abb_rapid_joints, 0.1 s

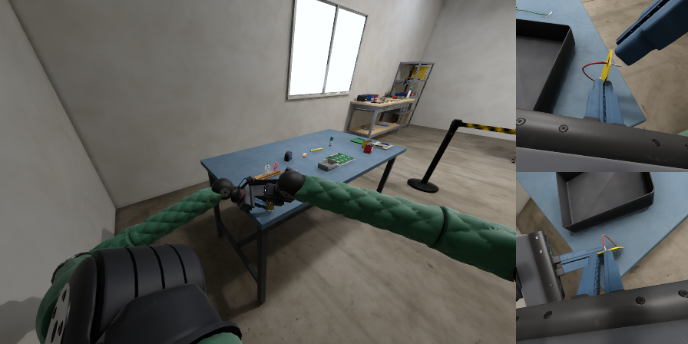R joints 85 -7 -92 100 -123 58 68, 546 479 98, 23 61 -76, 77 -59 -25, 8. L joints -34 50 38 133 -103 54 -30, 539 515 45, 73 -38 -56, -57 -80 -20, 1. Torso joints 563. Camera 118 77 550, 58 66 -48, 75 -66 0
T_ROB_R: MoveAbsJ [85.2,-6.7,-91.8,100.0,-123.3,58.2,67.8], vmax, fine, tool0;
T_ROB_R: g_MoveTo 7.9;
T_ROB_L: MoveAbsJ [-34.2,50.0,38.0,132.7,-103.3,54.4,-29.6], vmax, fine, tool0;
T_ROB_L: g_MoveTo 0.8;
Set_torso [563.3];

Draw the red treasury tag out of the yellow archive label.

T_ROB_R: MoveAbsJ [84.7,-6.7,-90.0,97.9,-116.0,58.0,64.9], vmax, fine, tool0;
T_ROB_R: g_MoveTo 9.0;
T_ROB_L: g_MoveTo 0.3;
